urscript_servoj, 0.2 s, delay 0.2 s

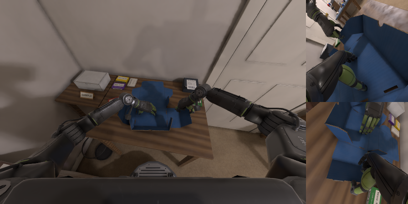R joints 58 46 -77 87 79 -63 -33, 470 -222 807, -10 -29 -95, 32 89 -31, 37, tips 15 10 112, 15 81 113, 6 43 74, -10 40 66, -22 39 59. L joints 42 26 -60 80 74 -56 -61, 482 41 776, 18 -2 -98, 3 100 -2, 94, tips 15 8 124, 21 -100 125, 4 -101 125, -12 -102 122, -28 -101 104. Torso joints 451. Base. Head 0 52. Camera 93 -3 1413, 62 0 -79, 0 -100 0
servoj([1.0154, 0.8016, -1.3386, 1.5141, 1.3808, -1.0919, -0.5801]) # right
rq_move(156) # right
set_thumb([0.015, 0.010, 0.112]) # right
set_index([0.015, 0.081, 0.113]) # right
set_middle([0.006, 0.043, 0.074]) # right
set_ring([-0.010, 0.040, 0.066]) # right
set_little([-0.022, 0.039, 0.059]) # right
servoj([0.7362, 0.4486, -1.0401, 1.3885, 1.2975, -0.9746, -1.0626]) # left
rq_move(6) # left
set_thumb([0.015, 0.008, 0.124]) # left
set_index([0.021, -0.100, 0.125]) # left
set_middle([0.004, -0.101, 0.125]) # left
set_ring([-0.012, -0.102, 0.122]) # left
set_little([-0.028, -0.101, 0.104]) # left
set_torso([0.451])
set_base([0.000, 0.000, 0.0000])
set_head([-0.0014, 0.9092])

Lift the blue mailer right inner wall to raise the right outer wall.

servoj([0.9277, 0.8707, -1.2416, 1.5879, 1.5824, -0.8780, -0.7226]) # right
rq_move(182) # right
set_thumb([0.017, 0.018, 0.107]) # right
set_index([0.016, 0.079, 0.109]) # right
set_middle([0.006, 0.043, 0.075]) # right
set_little([-0.021, 0.039, 0.059]) # right
servoj([0.7305, 0.4365, -1.0567, 1.3602, 1.2771, -0.9716, -1.0670]) # left
rq_move(47) # left
set_thumb([0.016, -0.001, 0.126]) # left
set_index([0.022, -0.091, 0.127]) # left
set_middle([0.003, -0.102, 0.125]) # left
set_base([0.000, 0.000, 0.0006])
